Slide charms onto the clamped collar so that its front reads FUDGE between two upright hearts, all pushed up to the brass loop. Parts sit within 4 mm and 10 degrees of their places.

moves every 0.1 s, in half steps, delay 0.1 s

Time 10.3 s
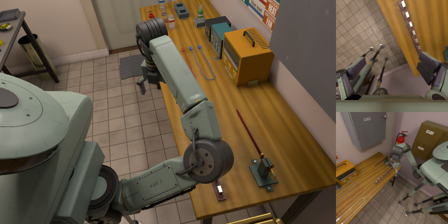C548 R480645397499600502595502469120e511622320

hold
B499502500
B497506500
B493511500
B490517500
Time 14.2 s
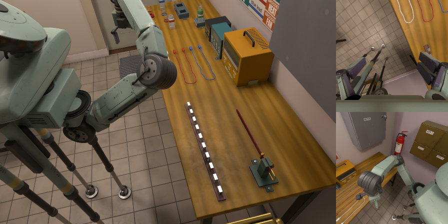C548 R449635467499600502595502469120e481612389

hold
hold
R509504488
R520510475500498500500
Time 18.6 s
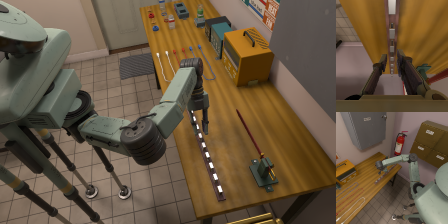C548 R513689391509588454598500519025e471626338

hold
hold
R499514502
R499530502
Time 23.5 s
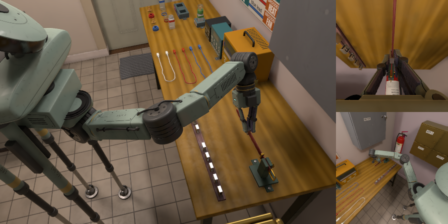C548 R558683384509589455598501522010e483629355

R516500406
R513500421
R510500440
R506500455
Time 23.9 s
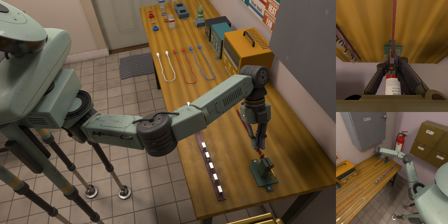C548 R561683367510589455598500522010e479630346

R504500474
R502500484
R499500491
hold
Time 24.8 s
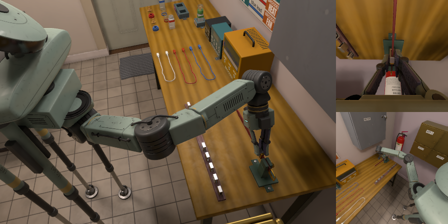C548 R562683361510588454598500522015e478630344

R499486504
R500472500
R496454494502500501500
R489444489505500498500
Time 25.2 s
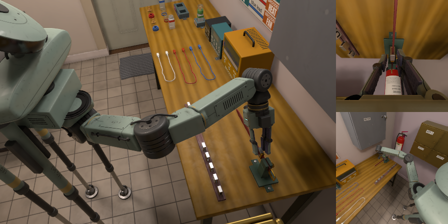C548 R562680362510588454598500522025e478629344

R472456479514498492500
R454482468525496486500e433498412
R439504453545494478500e402544364
R428514447561492474500e375582346
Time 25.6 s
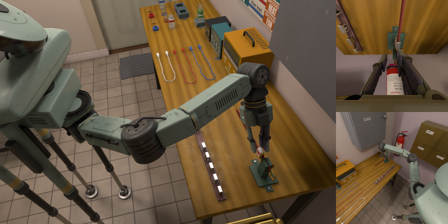C548 R556671358516592463597493523025e469625335

R419516437571494486500e368586369
R412518433580494504500e387592404
R419526433577492529500
R431536440566490546500
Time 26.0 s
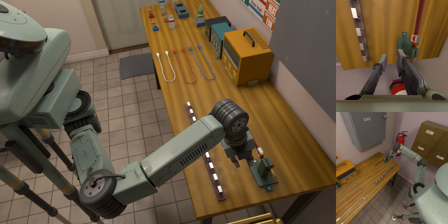C548 R540674345525596511595473518025e444642308

R445544453548490548500e516538502
R454550463533492538500e514518503
R468546477517496523500e500502500
R480540486e489500496
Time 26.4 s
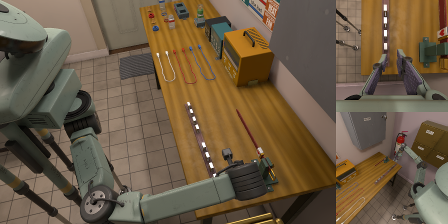C548 R528683334495589546598496518025e443652306

R490526492
R495516496
hold
hold
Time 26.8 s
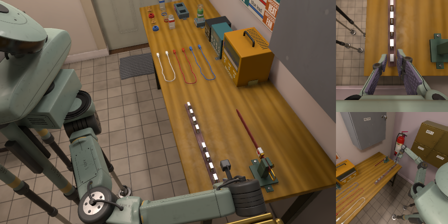C548 R525689332491587549598500519025e442653305

hold
R500514504
R500528506500498500500
R499536504
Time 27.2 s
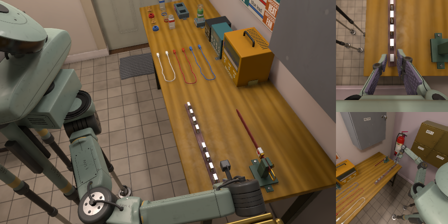C548 R525690333491587548598500519025e441653305

R499530502500500500475
R500522500
R500512500
hold
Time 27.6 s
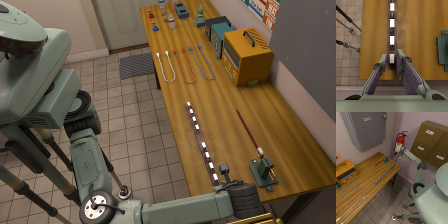C548 R525696333491587549598500519020e441657304

hold
hold
hold
hold
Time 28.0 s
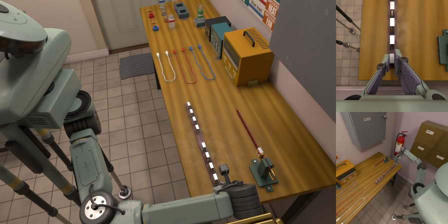C548 R525697333491587548598500519011e441657304

R500498500
R500486500
R500468500
R500446504
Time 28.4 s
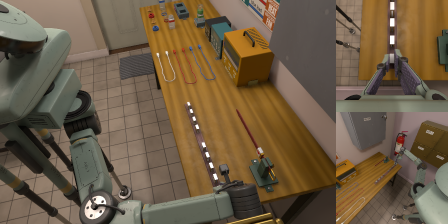C548 R525696333491587549598500519010e441656304

R502434511499504502500
R507444533497510503500
R513464556492520503500
R516482581488538504500
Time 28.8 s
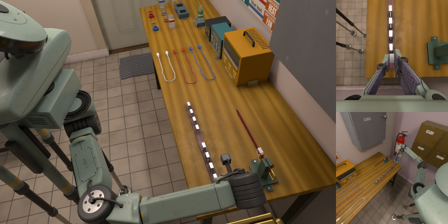C548 R525684336492587548599501516010e442650305

R519492597483558504500
R519498601483578506500
R519500601483592506500e487422517
R518500599486600503500e493404529
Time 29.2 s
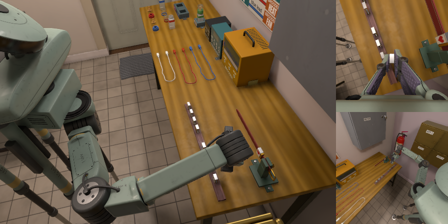C548 R529682355505593537597505476010e441641307

R519500597489602502500
R518502593493598502500
R517502585496594500500
R517500585496594499500e547436573
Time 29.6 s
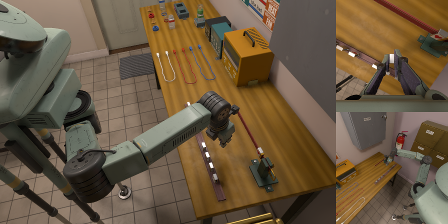C548 R533682376523596518557502418010e443620316

R518498588496594499500e570474569
R519500586496594499500e587500569
R522500594495602496500e608524582
R521500596493604495500e620552595
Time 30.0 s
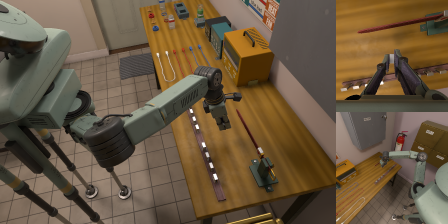C548 R536682394528596497492499400010e457613332

R522500600490604492500e625574611
R522502600487602489500e608562637
R521504604483598487500e583534664
R520502600483584487500e550512667
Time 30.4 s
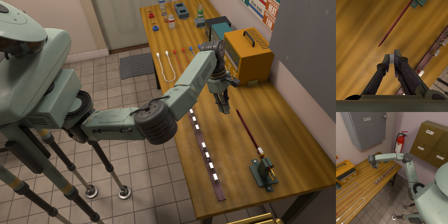C548 R541682415520593471426495433010e481625356

R519500591486562486500e528506647
R520500561490540488500
R522500521495524492500
R523500485498514495500
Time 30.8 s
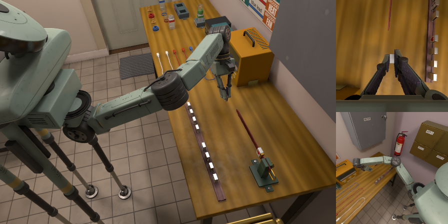C548 R545682433510588453403498476010e489628386

R521502455499508497500
R517500442498504499500
R516500446500502500500
R512500464
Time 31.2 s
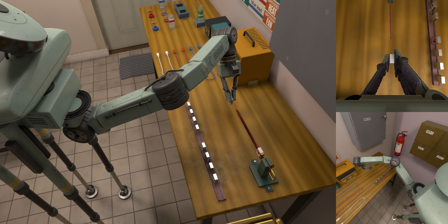C548 R549682426508587451401500483010e489628384

R506500479
R502500488498500499500
hold
hold
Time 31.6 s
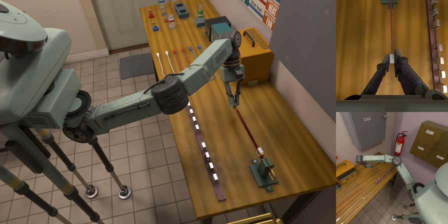C548 R551682420508587451401500484010e489628381

hold
R501498492
R502496484
R504498478
R505500476
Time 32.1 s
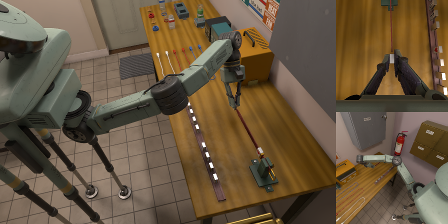C548 R551682419508587451401500484010e488627379

R506500466
R509500454
R514500430
R517500410
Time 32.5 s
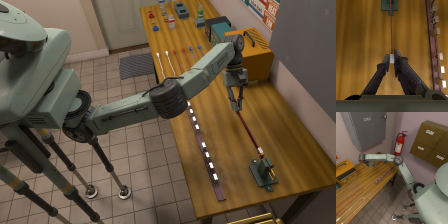C548 R553682412508587451401500484010e487627374

R520500396
R519500394
R520500390
R519500394
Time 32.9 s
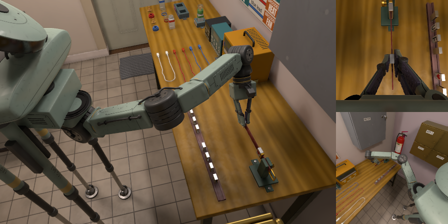C548 R556682393508587452401500484010e484625362

R517500404
R515500422
R512500440
R508500456
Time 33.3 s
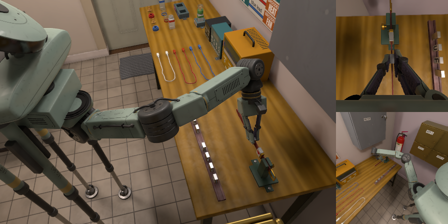C548 R560682374508587452401500484010e480625353

R504500474
R502500484
hold
hold
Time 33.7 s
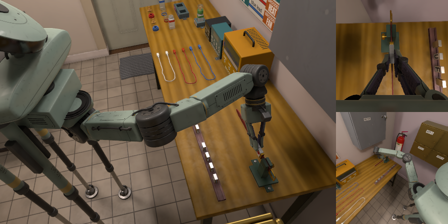C548 R561682368508587451401500483010e479625350

R500500496500502500514
R501500498
hold
R500498500
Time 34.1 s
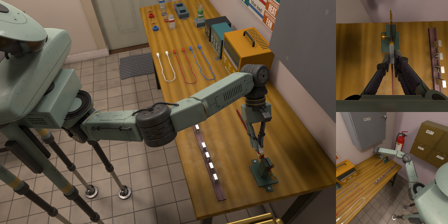C548 R561682368508587452401500484010e479626350

R499486497
R498472499
R494456504
R487452517
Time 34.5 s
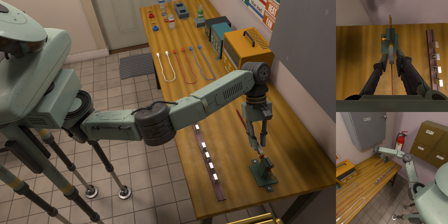C548 R561678367508587451401500484025e479624350

R471468532
R456490548
R442504563502498501500
R431514574e497500492
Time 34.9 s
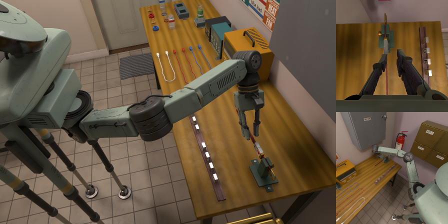C548 R554673375508587451401500484025e476620351

R425516581e505514493
R426518581e507510503
R426516583501498503500
R426516583503498503500
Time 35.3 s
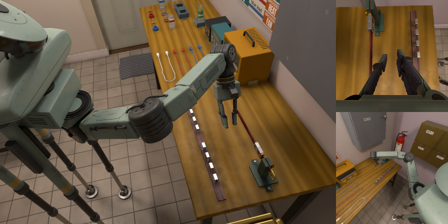C548 R538676392509587452401501483025e476620350

R426516581
R426518583504500501500
R425518585
R427520579
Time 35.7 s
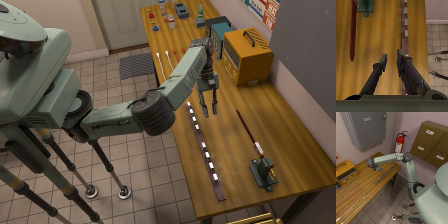C548 R522680409509588453402500482025e478619355

R434526571502500501500
R445532560
R462534543
R478528524501500503500
